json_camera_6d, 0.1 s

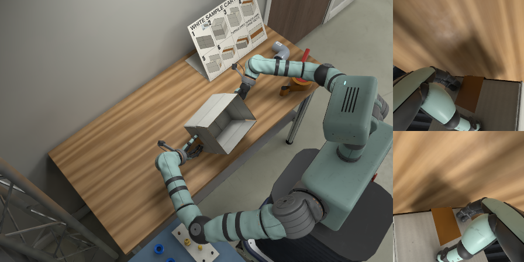R 151 -111 1541, -63 69 -35, 18 57 81, 66, tips 12 0 104, 17 78 106, 4 78 105. L 5 45 1457, 63 -69 37, -16 -58 -80, 66, tips 13 0 104, 18 -79 105, 3 -79 105. Base. Camera 1419, -4 -49 -87
{"right": {"position": [0.151, -0.111, 1.541], "rotation": [-0.755, -0.447, 0.480, 0.178, 0.565, 0.806], "gripper": 0.066, "thumb": [0.012, 0.000, 0.104], "index": [0.017, 0.078, 0.106], "middle": [0.004, 0.078, 0.105]}, "left": {"position": [0.005, 0.045, 1.457], "rotation": [-0.763, -0.442, 0.471, -0.161, -0.576, -0.801], "gripper": 0.066, "thumb": [0.013, 0.000, 0.104], "index": [0.018, -0.079, 0.105], "middle": [0.003, -0.079, 0.105]}, "base": [0.000, 0.000, 0.000]}

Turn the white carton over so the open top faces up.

{"right": {"position": [0.159, -0.097, 1.540], "rotation": [-0.723, -0.348, 0.597, 0.280, 0.642, 0.713], "gripper": 0.063, "thumb": [0.013, 0.000, 0.104], "index": [0.017, 0.078, 0.106], "middle": [0.004, 0.074, 0.106]}, "left": {"position": [0.021, 0.053, 1.461], "rotation": [-0.728, -0.349, 0.590, -0.278, -0.637, -0.719], "gripper": 0.068, "thumb": [0.013, 0.000, 0.104], "index": [0.018, -0.079, 0.105], "middle": [0.003, -0.082, 0.106]}, "base": [0.000, 0.000, 0.000]}
